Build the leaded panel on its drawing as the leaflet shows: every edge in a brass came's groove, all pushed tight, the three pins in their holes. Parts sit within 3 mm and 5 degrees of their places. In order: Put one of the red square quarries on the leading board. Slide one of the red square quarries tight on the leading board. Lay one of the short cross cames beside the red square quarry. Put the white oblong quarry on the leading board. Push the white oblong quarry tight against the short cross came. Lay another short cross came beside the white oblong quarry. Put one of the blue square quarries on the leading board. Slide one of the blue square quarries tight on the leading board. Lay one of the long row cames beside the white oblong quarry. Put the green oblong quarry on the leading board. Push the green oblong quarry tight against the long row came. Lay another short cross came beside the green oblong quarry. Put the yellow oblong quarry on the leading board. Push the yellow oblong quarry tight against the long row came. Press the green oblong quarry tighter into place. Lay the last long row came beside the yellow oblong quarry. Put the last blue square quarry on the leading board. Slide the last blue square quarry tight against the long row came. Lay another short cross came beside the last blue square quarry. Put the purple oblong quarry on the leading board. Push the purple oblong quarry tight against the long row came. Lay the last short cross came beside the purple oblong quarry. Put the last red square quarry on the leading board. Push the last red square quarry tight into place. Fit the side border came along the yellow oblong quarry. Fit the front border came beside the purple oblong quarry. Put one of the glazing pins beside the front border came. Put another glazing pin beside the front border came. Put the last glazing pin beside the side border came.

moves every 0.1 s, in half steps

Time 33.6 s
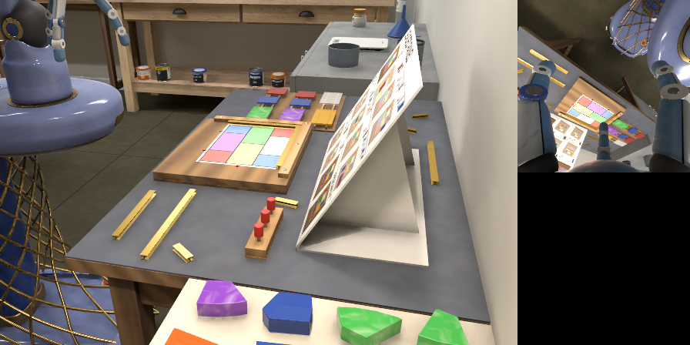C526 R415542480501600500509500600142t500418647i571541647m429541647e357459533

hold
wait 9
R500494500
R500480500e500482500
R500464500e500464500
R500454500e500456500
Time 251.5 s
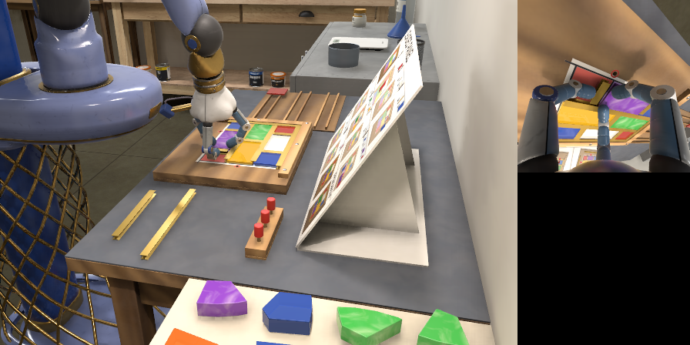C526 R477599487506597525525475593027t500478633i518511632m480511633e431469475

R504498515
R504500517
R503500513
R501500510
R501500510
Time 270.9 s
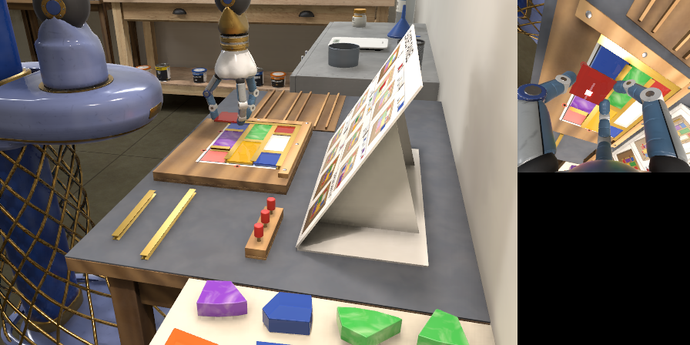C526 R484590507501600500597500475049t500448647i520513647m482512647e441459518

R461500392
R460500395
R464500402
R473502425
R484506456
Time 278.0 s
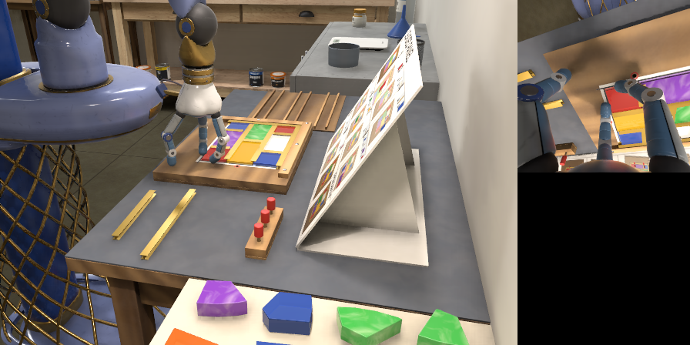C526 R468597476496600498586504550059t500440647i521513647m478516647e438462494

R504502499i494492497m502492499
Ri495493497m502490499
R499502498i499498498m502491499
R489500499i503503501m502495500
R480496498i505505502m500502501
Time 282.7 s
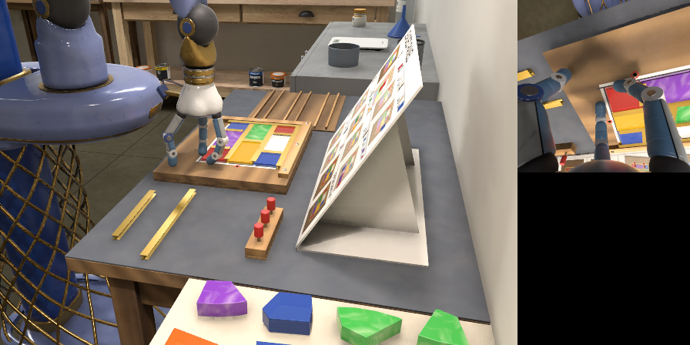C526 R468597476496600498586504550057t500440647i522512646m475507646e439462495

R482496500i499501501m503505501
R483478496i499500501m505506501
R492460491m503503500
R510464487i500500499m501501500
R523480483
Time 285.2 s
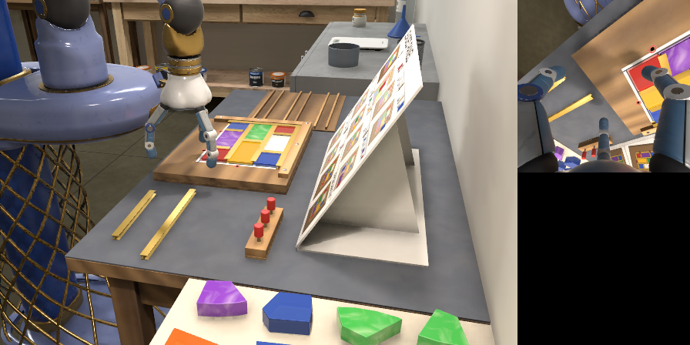C526 R463590464497600500599503515116t500433647i557533647m443533647e432459493

R462500440499572498500t500505500i490494500m510494500
R462500440499572498500t500506500i490494500m510494500
R461500441499572498500t500507500i490494500m510494500
R462500440499572498500t500508500i490494499m510494499
R462498440499572498500t500509500i490494495m510494495
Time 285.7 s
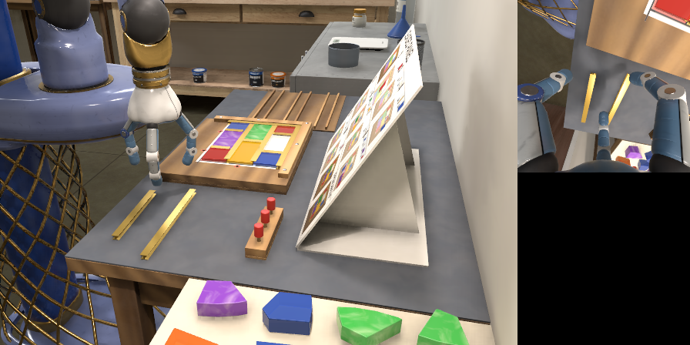C526 R452590447499600501585502448086t500443647i542524647m458524646e430461487

R462498440497572500500t500509500i490494491m510494491
R462502443497572500500t500509500i489494487m511494487
R465510446497568500500t500510497i490494491m510494491
R469518451497558500500t500511492i490494495m510494495
R484530472497534500500t500512488i492496498m505497498
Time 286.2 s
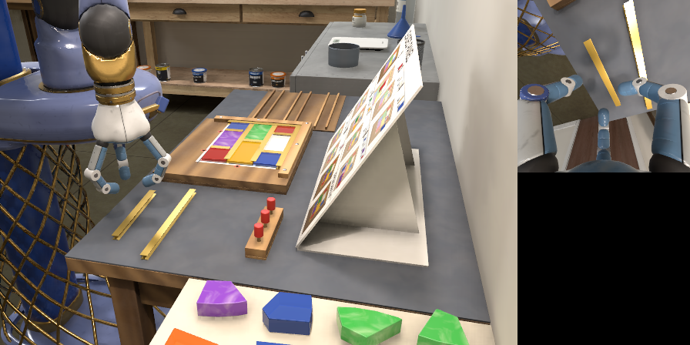C526 R442592431500600500535500406050t500459643i525514633m475514633e431465480

R494534492t500512489i496498499m504498499
R498522501500500500500t500510494i498499500m503499500
Rt500507498i499499500m502499500
R500500500t500506499
Rt500494502i498499499m502499499
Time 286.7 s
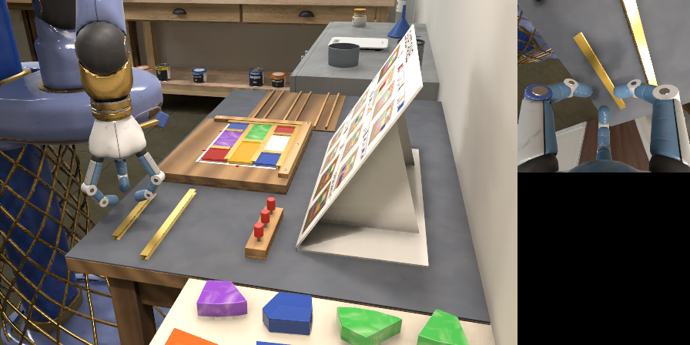C526 R442597430500600500531500405033t500474633i521512633m479512633e432468477

Rt500496501i499500500m500499500
Rt500503499
Ri501500500
hold
Rt500502500
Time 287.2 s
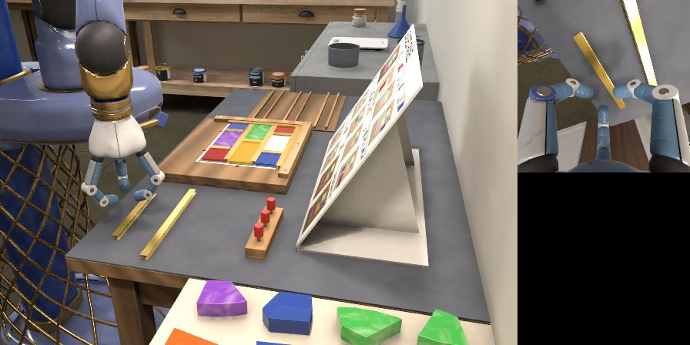C526 R442597430500600500531500405031t500476633i521512632m479511632e432468477

hold
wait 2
R504520507
R506538513
R506538510
R501528504
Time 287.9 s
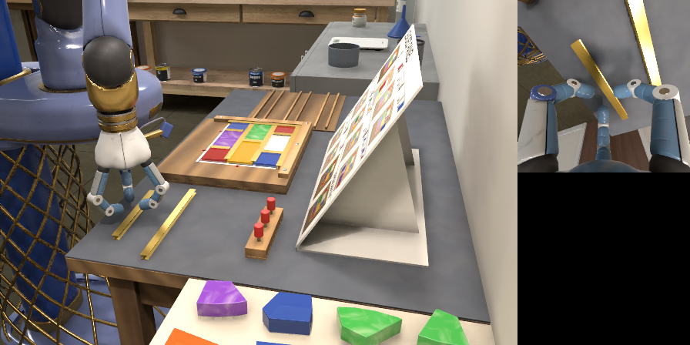C526 R443603432500600500531500405031t500477633i521512632m479511632e434471474

R500514500
R500504500
hold
hold
Rt500503500i498499500m503499500
Rt500505500i496498500m504498500
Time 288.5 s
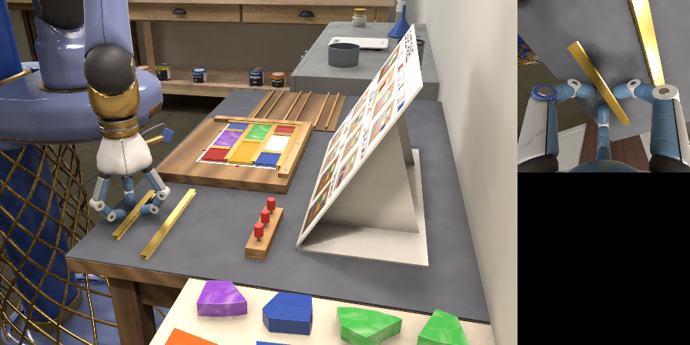C526 R443605432500600500531500405028t500478633i520511632m481511633e435472473

Ri496498500m504498500
Rt500504500i496498500m504498500
Rt500503500i496498500m504498500
Rt500504500i496498500m504498500
Rt500504500i496498500m504498500
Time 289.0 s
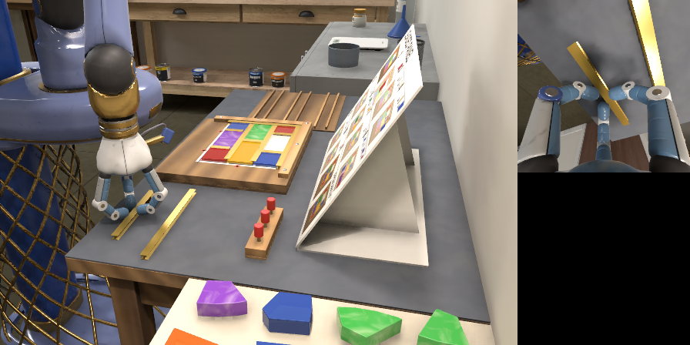C526 R443605432500600500531500405015t500484633i514508633m486508633e435472473

Rt500504500i496498500m504498500
Rt500504500i500500499m504498500
Rt500505500m505498500
Rt500505500m505498500
Rt500505500m505498500
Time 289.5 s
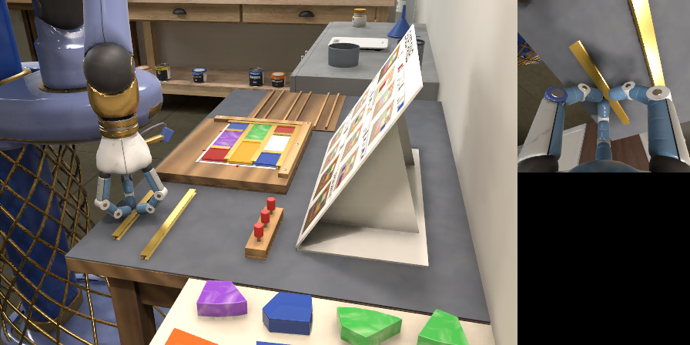C526 R442605432500600500531500405007t500491633i515508632m492505633e434472473

Rt500505500i500500501m505497500
Rt500501499i499499500m501499499
Rt500501498i498499499m502499498
hold
Ri498499499
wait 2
R500492500
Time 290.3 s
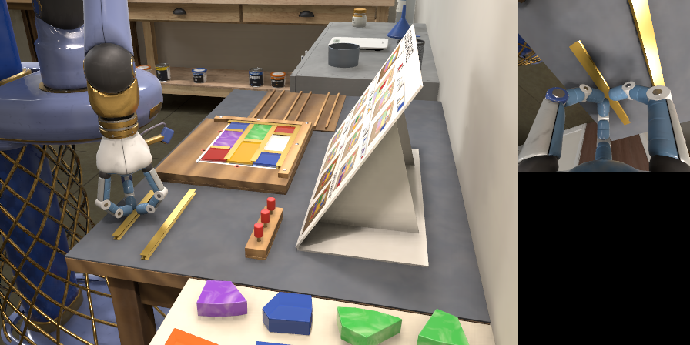C526 R443605432500600500531500405006t500492632i515508632m493504633e434472473

R500478500
R501454502
R507436505500496500500
R528442524500472500500
R552458543500446500500
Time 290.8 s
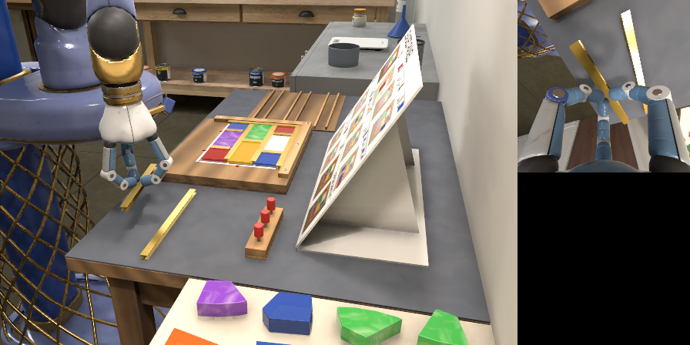C526 R447591436500600499545499411006t500492632i514508632m493504633e432465481

R568478555501430502500
R575494560501424502500
R577500560500422500500
R577500560502420499500
R576498562502420499500
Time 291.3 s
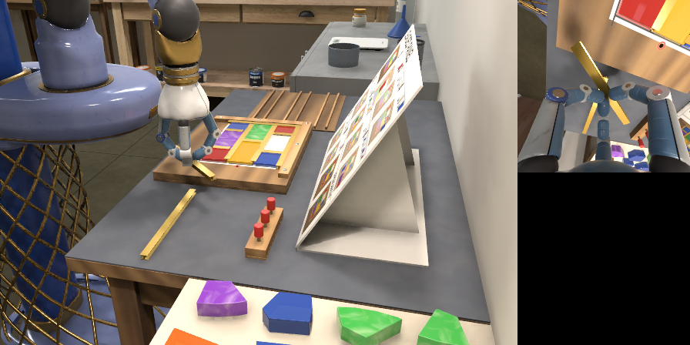C526 R468590452500600500594500465006t500492632i514508632m493504633e435462489

R576500562502422499500e524504522
R576500562502424499500
R569502554500430500500
R547514536500452500500
R524522519502476499500
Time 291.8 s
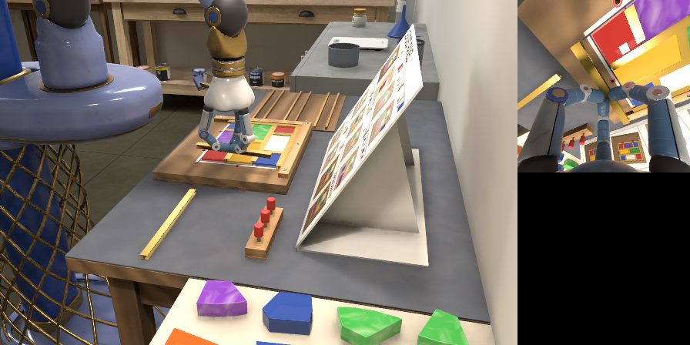C526 R485592466500600500597501524006t500492632i514508632m493504633e442465493

R509516508502490499500
hold
R498500501
hold
R500502500
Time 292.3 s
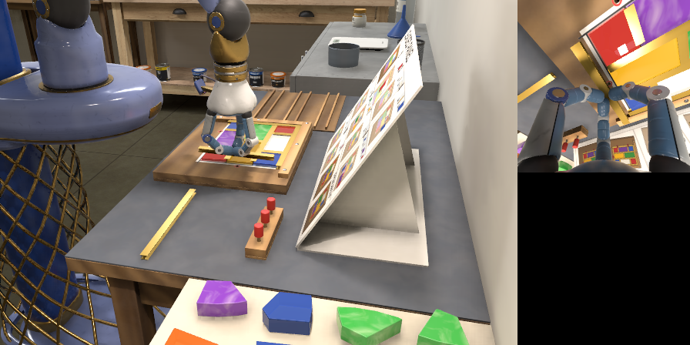C526 R485593466500600500596500526006t500492632i514508632m493504633e443466493

R499516498
R497530497500498500500
R499530498
R498522501
R498512501
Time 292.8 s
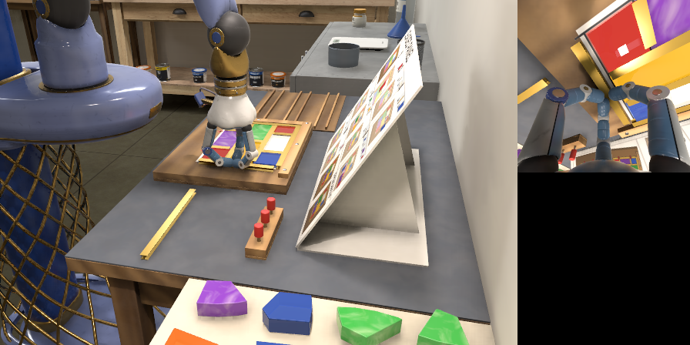C526 R485600466500600500596500527005t500492632i514508632m493504632e446470490

hold
hold
Rt500499501i500500501m500501501
Rt500487509i508505508m489507508
Rt500471513i519511513m476514512
Rt500470512i519511511m473516511
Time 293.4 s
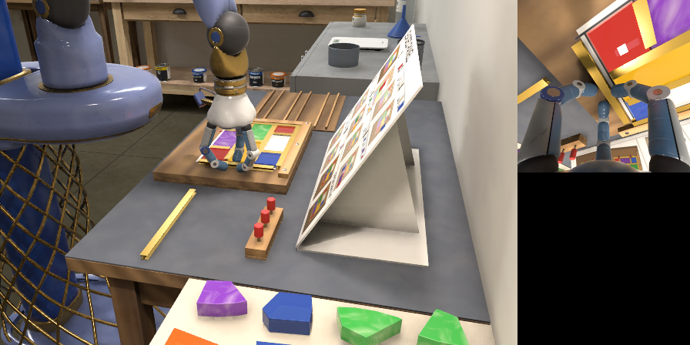C526 R485599466500600500596500527029t500476641i519511638m480511641e446470490

Rt500474506i523513510m478513507
Rt500478503i527516509m481511505
Rt500482502i528517509m484510504
Rt500488500i531518508m485509503
Rt500496499i534519506m487507502
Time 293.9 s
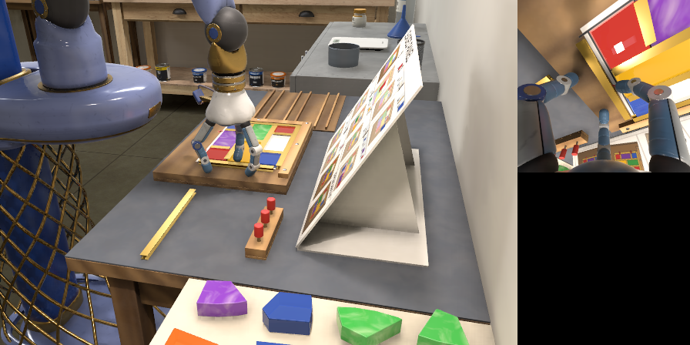C526 R485597465501600500596499527065t500450645i524514642m462523646e445469490

Rt500504501i536521505m489506502
Rt500505501i537522504
Rt500504501i539523503
Rt500502501i540523502m494503501
Ri542524501m494502501
Ri543525500m495501500
Ri544526500m495501501
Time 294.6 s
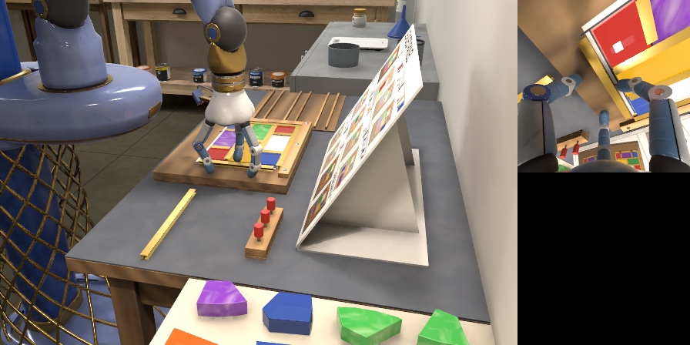C526 R485597465502600500596499527065t500456647i526515643m459525647e445468490

R502518512501500502500i545527499m496500501
R503514516504500502500i546527498m497499501
R504510517507500502500i547528497m498499500
R503508513504500502500i538523495m501499500
R500502506506500500500i496498501m505500500
